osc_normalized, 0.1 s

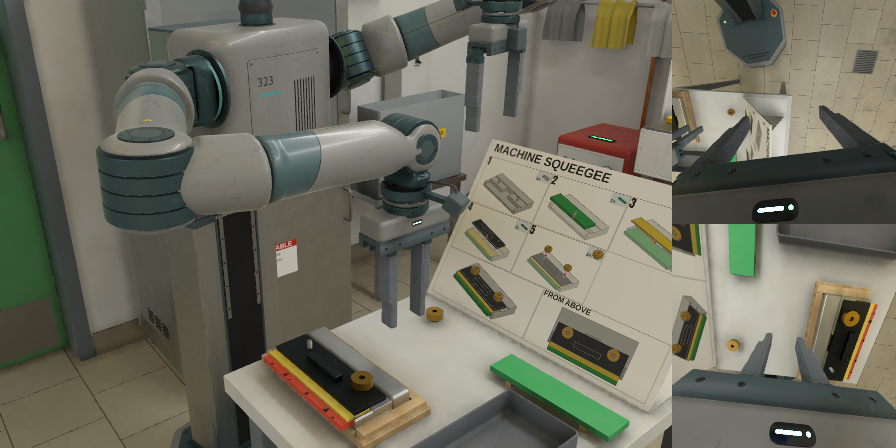R 529 -167 86, 0 1 -100, -22 -98 -1, 44. L 452 205 296, 0 0 -100, 0 100 0, 128. Base. Camera 1005 -836 579, -62 68 -39, 75 67 -2

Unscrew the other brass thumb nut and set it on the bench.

[0.020, -0.097, 0.001, 0.000, -0.001, -0.243, 0.32, 0.000, 0.000, 0.000, 0.000, 0.000, 0.000, -1.00, 0.000, 0.000, 0.000]
